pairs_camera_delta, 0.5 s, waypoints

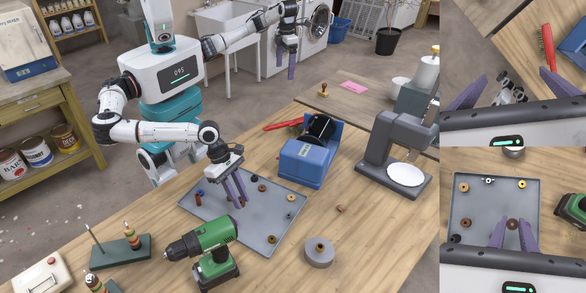R 70 178 954, 39 85 35, -66 53 -54, 28. L 290 -342 1316, 9 77 64, 20 61 -76, 128. Base. Camera 832, -9 -77 -64

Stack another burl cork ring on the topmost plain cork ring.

R: position x=-177 y=-8 z=-63 rotation rx=+2.4 ry=+13.2 rz=+12.4 grip=-5 | L: position x=+0 y=+0 z=+0 | base forward=+0 left=+0 turn_left=+0.0
